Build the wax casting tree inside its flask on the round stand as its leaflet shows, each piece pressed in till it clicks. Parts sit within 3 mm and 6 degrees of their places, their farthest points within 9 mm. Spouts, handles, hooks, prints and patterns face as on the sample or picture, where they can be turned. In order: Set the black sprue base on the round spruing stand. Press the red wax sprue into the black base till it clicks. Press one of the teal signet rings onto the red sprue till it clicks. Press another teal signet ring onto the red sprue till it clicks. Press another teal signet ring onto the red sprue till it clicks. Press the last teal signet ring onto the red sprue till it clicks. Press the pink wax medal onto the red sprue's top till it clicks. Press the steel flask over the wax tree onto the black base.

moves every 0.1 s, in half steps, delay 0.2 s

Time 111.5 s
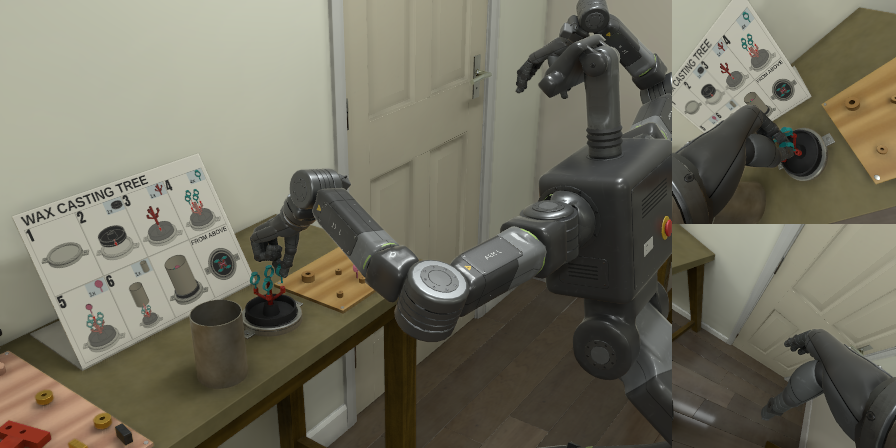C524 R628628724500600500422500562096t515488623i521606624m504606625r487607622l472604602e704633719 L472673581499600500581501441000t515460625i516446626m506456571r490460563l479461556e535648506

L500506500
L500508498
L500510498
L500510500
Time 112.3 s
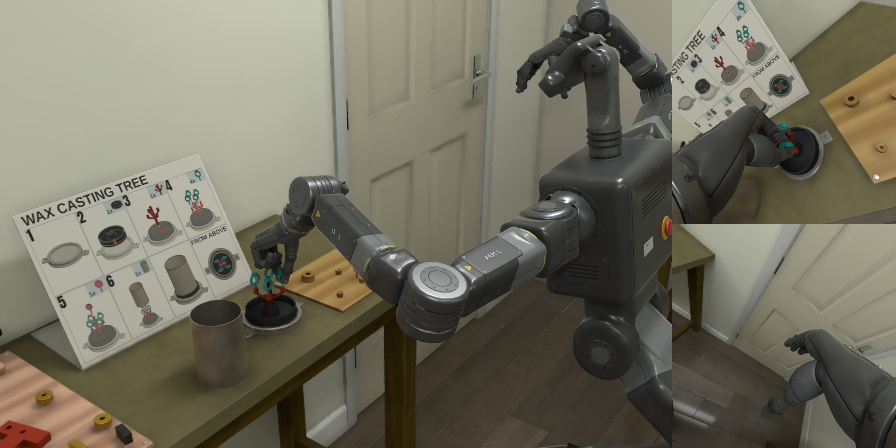C524 R628628723500600500422500562096t515488623i521606624m504606625r487607622l472604602e704633719 L472676581500600500581500441000t515460625i516447626m506456571r490460563l479461556e535649505

hold
hold
hold
Lt500498499i500502499
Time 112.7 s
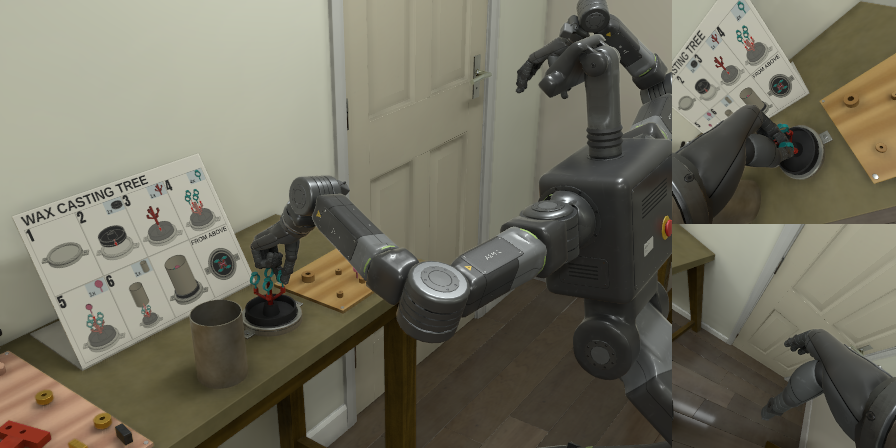C524 R628628724500600500422500562096t515488623i521606624m504606625r487607622l472604602e704633719 L472676581500600500581500441000t515459625i516447626m506456571r490460563l479461556e535649505

Lt501500500i500501500
Lt500501500i500499500
Lt500502500i500498500
Lt500502500i500498500
Lt500502500i499496500
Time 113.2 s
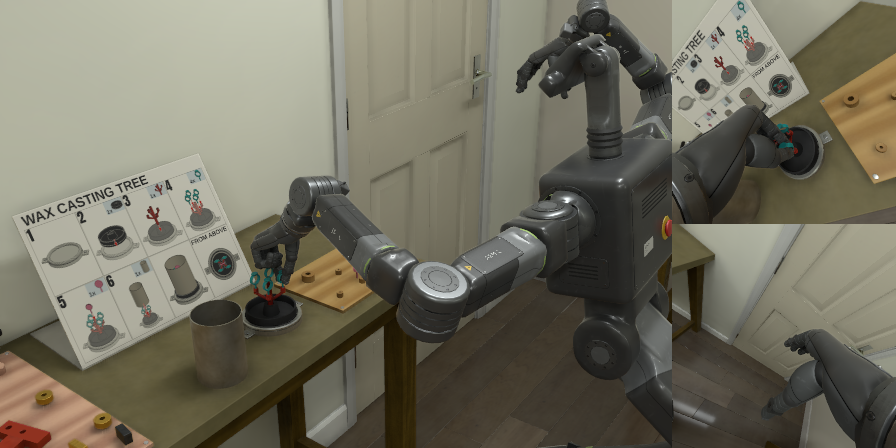C524 R628628724500600500422500562096t515488623i521606624m504606625r487607622l472604602e704633719 L472676581500600500581500441000t515462625i516446626m506456570r490460563l479461556e535649505

Lt500507499i498488499m500500501r500500501l500500501
Lt501509499i498483499m500500503r500500502l500500502
Lt500506499i499489497
Lt500502500i500497500r500500502
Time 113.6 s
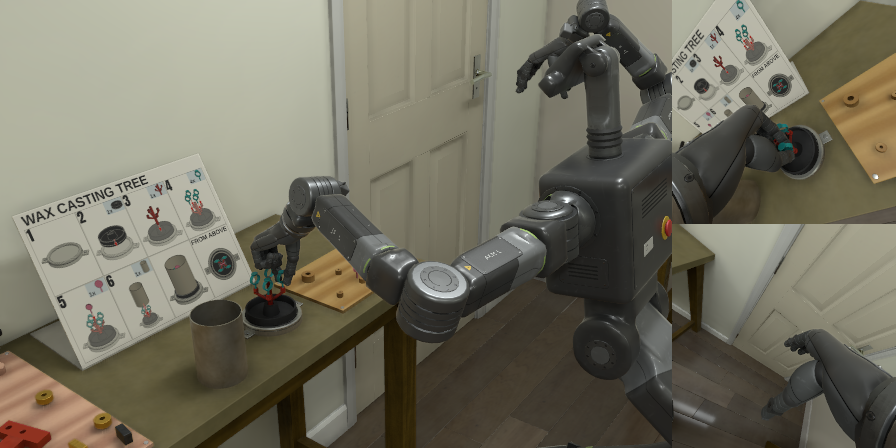C524 R628628724500600500422500562096t515488623i521606624m504606625r487607622l472604602e704633719 L472677581501600500581500441006t515468625i515438626m506456572r490460564l478461557e535649505

Lt500499500i500502500m500500501l501500501
hold
Li500502500r500500501
Ll500500501
